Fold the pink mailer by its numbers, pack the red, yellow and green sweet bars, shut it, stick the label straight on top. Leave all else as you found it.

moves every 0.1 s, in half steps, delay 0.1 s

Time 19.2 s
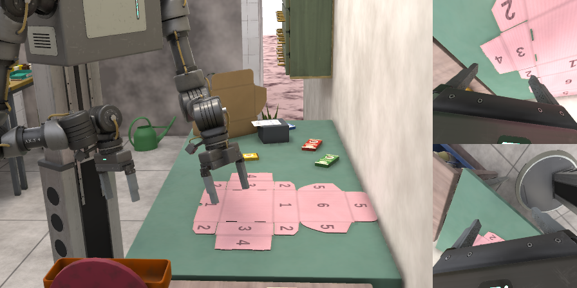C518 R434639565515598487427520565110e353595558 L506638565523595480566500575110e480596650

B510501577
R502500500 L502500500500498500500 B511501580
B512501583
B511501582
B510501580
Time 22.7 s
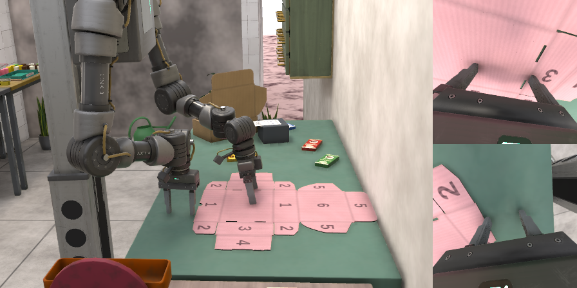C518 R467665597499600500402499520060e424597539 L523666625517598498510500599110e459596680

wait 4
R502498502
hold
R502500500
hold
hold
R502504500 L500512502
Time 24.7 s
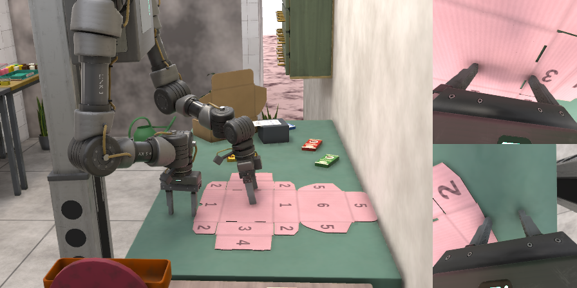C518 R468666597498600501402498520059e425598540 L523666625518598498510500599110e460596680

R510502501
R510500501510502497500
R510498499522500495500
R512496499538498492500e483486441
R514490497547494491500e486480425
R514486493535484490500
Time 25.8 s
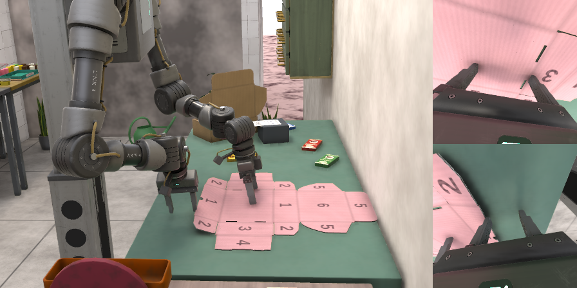C518 R469662596510595529401508506059e421593522 L523666625518598498510500599110e460596680

R552464495497502488500
R566468494494502492500
R583478491490502493500
R593492489490502493500
R589508491488502495500
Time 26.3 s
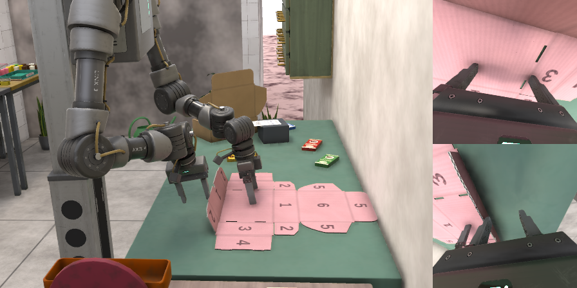C518 R481654594518595524402517507060e425593523 L523666625518598498510500599110e460596680

R581516492488502495500
R564522494490502497500
R548522495494502498500
R530514496
hold
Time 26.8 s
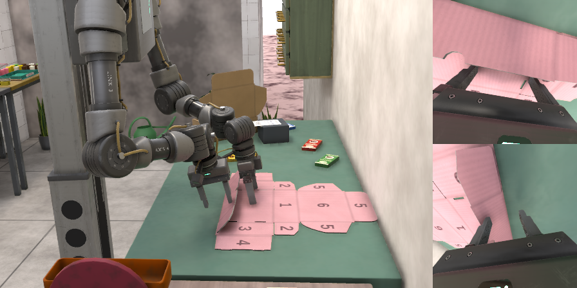C518 R496658593521596517402520507059e436596528 L523666625518598498510500599110e460596680

R510500499
hold
hold
R498490500500500500460
R486478501504500502460
R478462503506500502460
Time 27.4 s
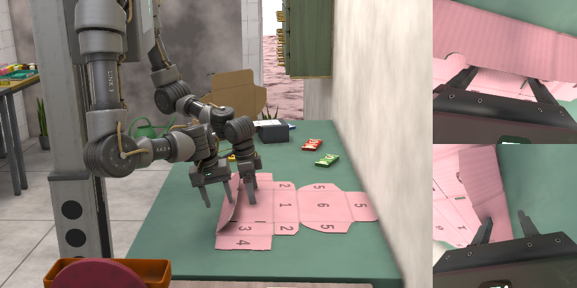C518 R496656593522596517402521507048e437595527 L523666625518598498510500599110e460596680

R478450505506500502460
R503450488498516502500
R532460468490542501500
R561478449482562499500
R578492438480568497500
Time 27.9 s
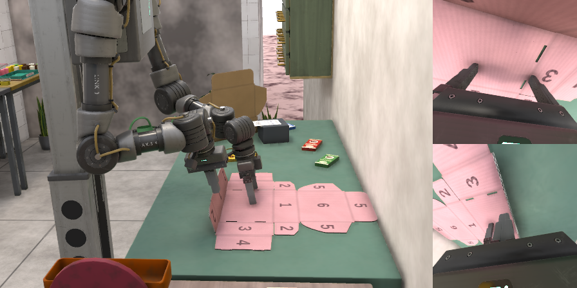C518 R495646590523597512405520523000e424599548 L523666625518598498510500599110e460596680

R586504429482566495500
R584508433488564497500
R579516440496560504500
R577524446506558508500
R571532452513552513500
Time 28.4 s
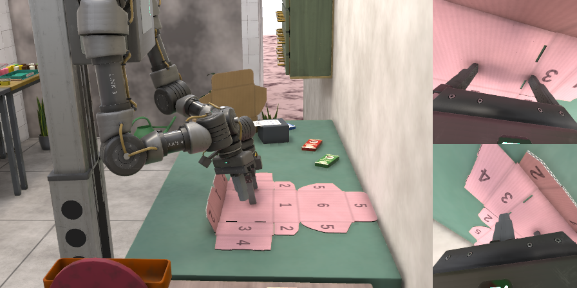C518 R515647574523597489430524568000e441598541 L523666625518598498510500599110e459596680

R569536452517550517500
R563538453519550519500
R565538456519552517500
R562538457519556515500
R560536459517556515500
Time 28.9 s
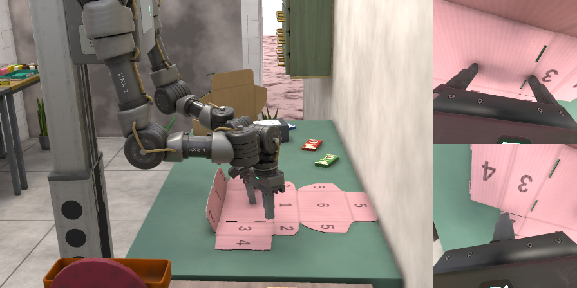C518 R531656562506600497466504594000e454598552 L523666625518598498510500599110e460596680

R550530467513550511500
R537522476508540504500
R519512485502526500500
R508506494500512500500
R504502500
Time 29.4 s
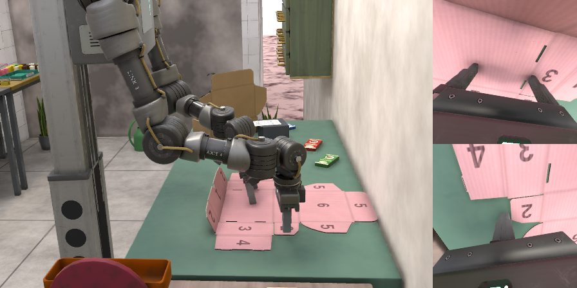C518 R539661555500600505500495600000e466595552 L523666625518598498510500599110e459596680

hold
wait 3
R504504500
hold
hold
hold
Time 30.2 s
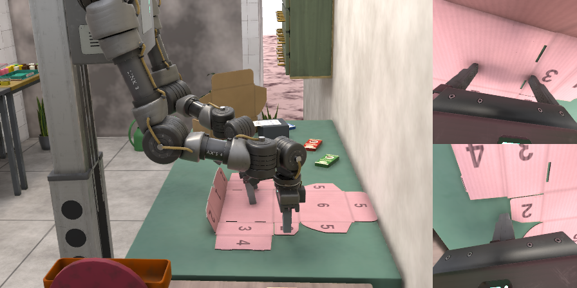C518 R540662555500600505500495600000e466595551 L523666625518598498510500599110e460596680

R504514502
R504526504
R504528502
R502522502
R504514504
R504510508
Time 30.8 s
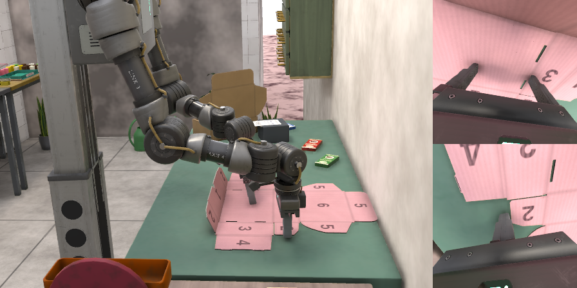C518 R540666556500600505500495600000e467594550 L523666625518598498510500599110e459596680

R503504510
R504502508
R504504508
hold
hold
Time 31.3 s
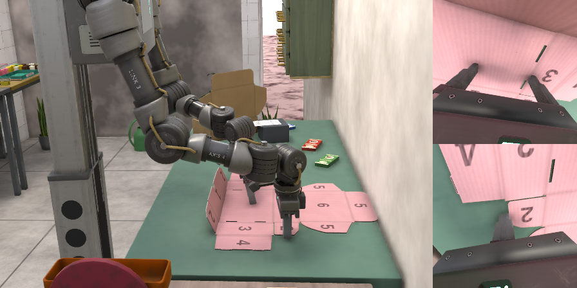C518 R540667557500600505500495600000e467594550 L523666625518598498510500599110e459596680

R504502506502500496500
R504502506505500488500
R504500506508502470500
R504498506510506457500
R502492508510518463500
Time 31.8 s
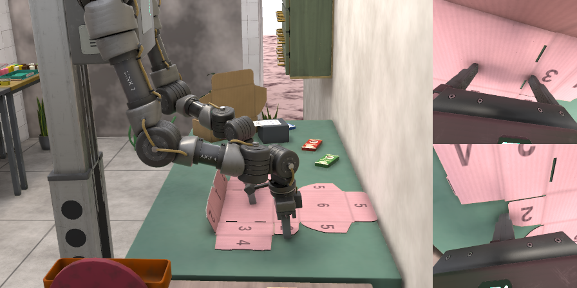C518 R540666557513599507501493600000e462596549 L523666625518598498510500599110e459596680

R501486510507530480500
R501480512504526494500
R503476516
R505468522504500504500
R506464530504496508500
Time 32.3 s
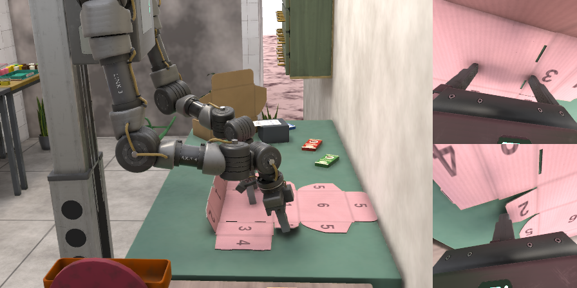C518 R540661558528596507516489598000e450598548 L523666625518598498510500599110e459596680

R509464549503492514500
R512468567503488518500
R515480585503488514500
R517494591501492510500
R513508585496496504500
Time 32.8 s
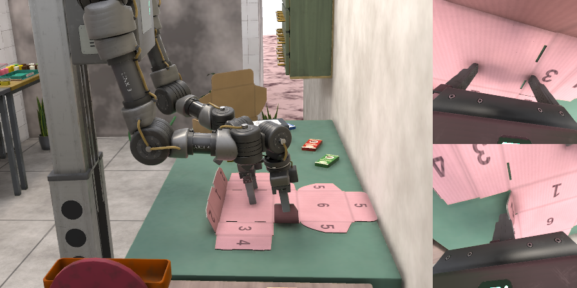C518 R541653572516598510510489599000e457597558 L523666625518598498510500599110e460596680

R512522581492498502500
R508538565492500502500
R509544551494502502500
R506542532494502502500
R505536520
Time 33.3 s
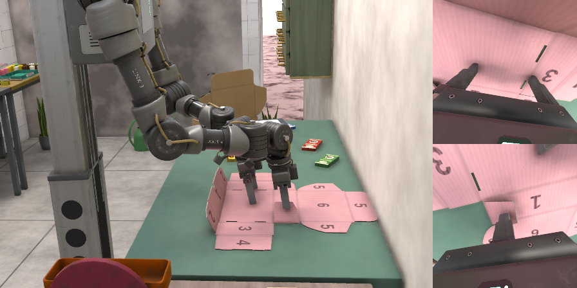C518 R543660588514599503510495599000e465595558 L523666625518598498510500599110e459596680

R503526510498500500500
R504518504
R506504496502500500500
R511490489
R520470471506500500500
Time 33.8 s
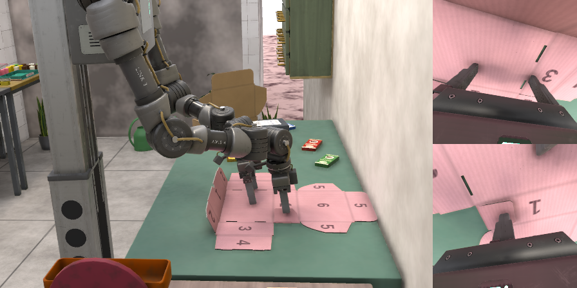C518 R544664590514599503510496599000e467594558 L523666625518598498510500599110e460596680

R530456458506498498500
R541464448506498500500
R549480447504500500500
R545502456498500502500
R530514472490502501500
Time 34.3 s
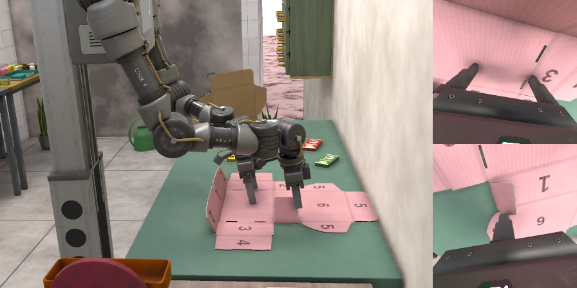C518 R552656579515599507509491599000e469593558 L523666625518598498510500599110e460596680

R515516487
R506508494
hold
hold
hold
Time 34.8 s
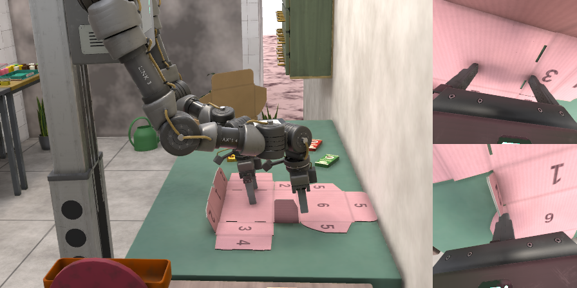C518 R554658576514599503510496599000e474592555 L523666625518598498510500599110e460596680

hold
R502502500
R494500502
R486496501
R480492503498500500500
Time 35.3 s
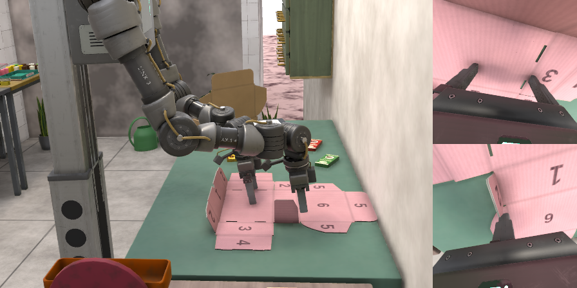C518 R553657576514599503510496599000e473592555 L523666625518598498510500599110e459596680

R480486503498500498500
R474482503498498496500
R470482502500498494500
R466484504500500492500
R462486504498500492500
